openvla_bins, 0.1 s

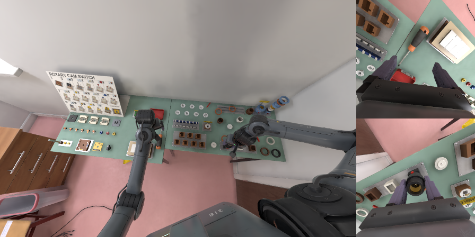R 322 164 753, 0 38 92, -94 -33 14, 46. L -144 75 722, 0 39 92, -94 31 -13, 94. Base. Camera 821, 0 -39 -92

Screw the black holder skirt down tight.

128 128 128 128 129 129 165 128 128 128 128 128 128 255 128 128 128
